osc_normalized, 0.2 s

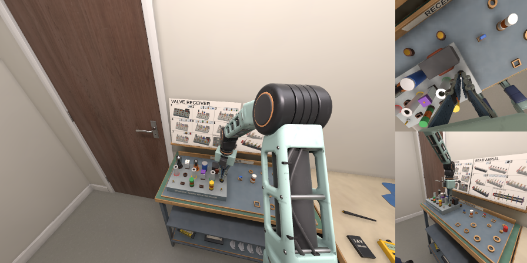R 508 102 102, 0 0 -100, -26 -97 0, 5. Base. Camera 7 151 714, 82 15 -55, 18 -98 0

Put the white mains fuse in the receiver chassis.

[0.000, 0.000, 0.009, 0.000, 0.000, 0.000, 1.00, 0.000, 0.000, 0.000]
